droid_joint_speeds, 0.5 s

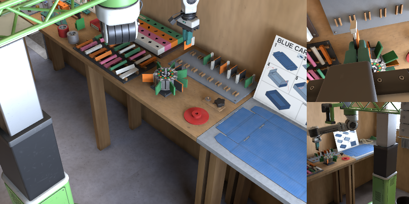R joints -60 82 96 90 -82 -84 -29, 811 102 160, 0 -1 -100, -4 -100 1, 7. Torso joints 540. Base. Camera -415 -911 1161, 53 54 -65, 70 -71 -1

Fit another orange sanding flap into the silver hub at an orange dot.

[-0.55, -0.02, 0.14, 0.95, 0.07, -0.05, -0.41, 1.00, -0.001, 0.000, 0.000, 0.000]
